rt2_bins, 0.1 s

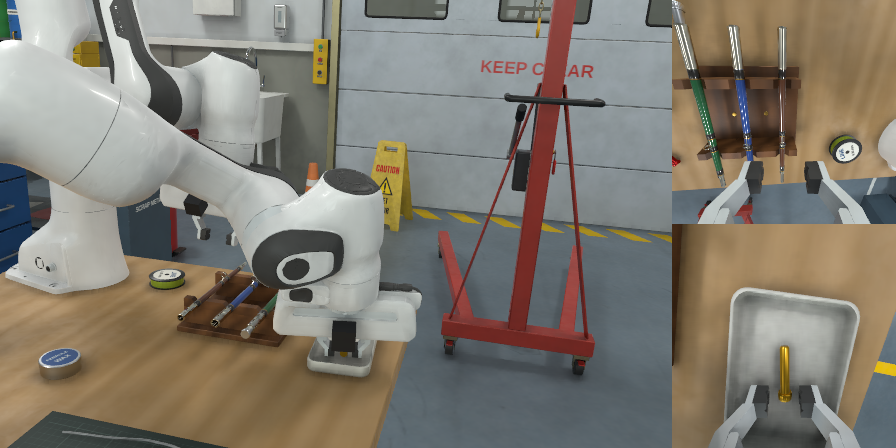R 604 237 819, -8 28 -96, 97 26 0, 26. L 363 310 939, -7 -9 -99, -100 -6 7, 36. Camera 813 -523 1241, -28 92 -28, 95 30 4

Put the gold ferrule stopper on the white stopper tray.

0 128 128 132 128 128 128 173 128 128 128 128 128 128 141
